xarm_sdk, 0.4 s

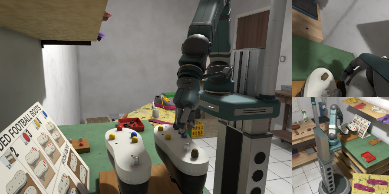R 424 437 226, 0 -1 -100, 66 75 0, 12, tips 18 28 106, 17 66 108, 7 43 74. Base. Camera 638 882 409, -24 -95 -19, -97 24 1
arm.set_servo_cartesian([424.1, 436.6, 226.0, -179.8, 0.3, 139.0])
arm.set_gripper_position(106)
arm.move_thumb(17.6, 27.5, 106.4)
arm.move_index(17.4, 65.7, 107.6)
arm.move_middle(6.7, 43.3, 73.8)
base.move(0.0, 0.0, 0.0)

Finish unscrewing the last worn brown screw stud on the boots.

arm.set_servo_cartesian([418.6, 471.9, 222.7, -180.1, -0.1, 141.0])
arm.set_gripper_position(105)
arm.move_thumb(17.8, 27.1, 106.6)
arm.move_index(17.3, 65.6, 107.6)
arm.move_middle(6.7, 43.3, 74.0)
